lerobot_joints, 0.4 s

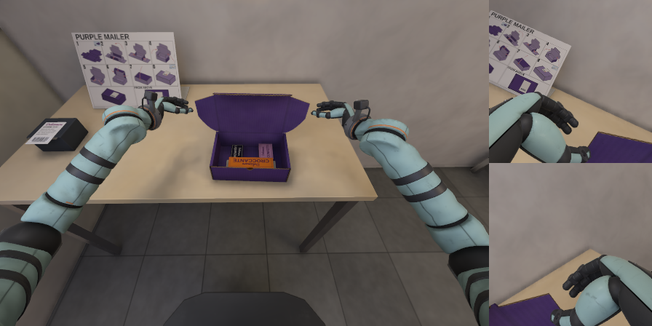R joints 34 47 -14 108 43 -52 121, 629 -220 996, 55 78 -31, 80 -59 -7, 28, tips 12 19 104, 18 60 105, 3 60 105. L joints 43 43 -19 99 48 -53 113, 658 178 986, 46 -80 -39, -85 -52 7, 28, tips 13 -19 104, 18 -60 105, 3 -60 105. Torso joints 214. Base. Head 0 42. Camera 159 0 1330, 62 0 -78, 0 -100 0
{"right_j1.pos": 34.1, "right_j2.pos": 46.6, "right_j3.pos": -13.9, "right_j4.pos": 107.7, "right_j5.pos": 42.9, "right_j6.pos": -51.6, "right_j7.pos": 120.9, "right_grip.pos": 35, "right_thumb_x.pos": 12.3, "right_thumb_y.pos": 19.2, "right_thumb_z.pos": 104.4, "right_index_x.pos": 17.8, "right_index_y.pos": 60.1, "right_index_z.pos": 105.4, "right_middle_x.pos": 3.0, "right_middle_y.pos": 59.9, "right_middle_z.pos": 105.3, "left_j1.pos": 43.0, "left_j2.pos": 42.8, "left_j3.pos": -19.5, "left_j4.pos": 99.0, "left_j5.pos": 48.2, "left_j6.pos": -53.2, "left_j7.pos": 112.7, "left_grip.pos": 35, "left_thumb_x.pos": 12.6, "left_thumb_y.pos": -19.1, "left_thumb_z.pos": 104.2, "left_index_x.pos": 17.6, "left_index_y.pos": -59.7, "left_index_z.pos": 105.5, "left_middle_x.pos": 3.2, "left_middle_y.pos": -60.1, "left_middle_z.pos": 104.9, "t1.pos": 214.4, "forward.pos": 0.0, "left.pos": 0.0, "turn_left.pos": 0.0, "pan.pos": -0.1, "tilt.pos": 42.0}

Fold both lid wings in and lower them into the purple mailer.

{"right_j1.pos": 40.4, "right_j2.pos": 51.4, "right_j3.pos": -19.9, "right_j4.pos": 99.0, "right_j5.pos": 53.6, "right_j6.pos": -46.2, "right_j7.pos": 110.0, "right_grip.pos": 35, "right_thumb_x.pos": 12.2, "right_thumb_y.pos": 19.2, "right_thumb_z.pos": 104.4, "right_index_x.pos": 17.7, "right_index_y.pos": 60.1, "right_index_z.pos": 105.4, "right_middle_x.pos": 2.9, "right_middle_y.pos": 59.9, "right_middle_z.pos": 105.2, "left_j1.pos": 42.9, "left_j2.pos": 42.9, "left_j3.pos": -19.4, "left_j4.pos": 99.2, "left_j5.pos": 48.2, "left_j6.pos": -53.2, "left_j7.pos": 112.8, "left_grip.pos": 35, "left_thumb_x.pos": 12.6, "left_thumb_y.pos": -18.8, "left_thumb_z.pos": 104.6, "left_index_x.pos": 17.6, "left_index_y.pos": -59.5, "left_index_z.pos": 105.6, "left_middle_x.pos": 3.3, "left_middle_y.pos": -60.2, "left_middle_z.pos": 105.1, "t1.pos": 214.4, "forward.pos": 0.0, "left.pos": -0.2, "turn_left.pos": 0.0, "pan.pos": -0.3, "tilt.pos": 42.0}
